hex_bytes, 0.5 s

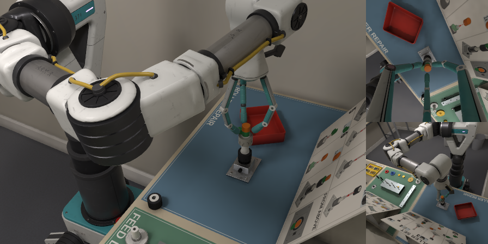R 107 557 672, 0 100 0, 0 0 -100, 32, tips 0 -22 200, 19 11 199, -19 11 200. Camera 1476, -4 62 78, 100 7 0

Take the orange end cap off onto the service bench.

8087FF802800800800E788008798037B37D17FE8647C1805
